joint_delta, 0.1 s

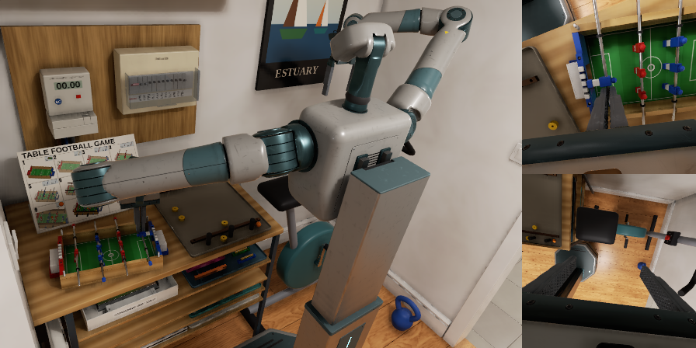R joints -15 131 22 117 127 -75 35, 461 -387 1377, 0 0 -100, 0 -100 0, 128. L joints 60 66 -91 105 70 -66 33, 493 434 926, 0 0 -100, 18 98 0, 5. Torso joints 916. Base. Camera -569 806 1903, 65 -54 -53, -57 -81 14

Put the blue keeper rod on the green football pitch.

L486492498483493521490495 B500500500
